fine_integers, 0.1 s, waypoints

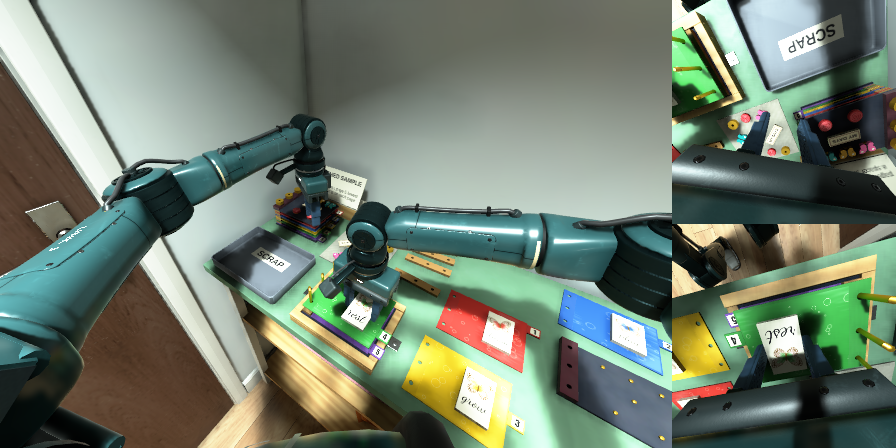R 420 60 861, 1 0 -100, 32 95 0, 49. L 595 228 933, -1 0 -100, 79 61 -1, 39. Base. Camera 112 25 1308, 76 22 -61, 28 -96 0
41958,6008,86056,5073,30918,26,4888,59494,22785,93309,-13744,-28149,153,3920,0,0,0

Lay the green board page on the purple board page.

41970,5980,85157,5063,30909,40,3690,59376,21795,93317,-13646,-28205,155,4384,-52,-18,-3
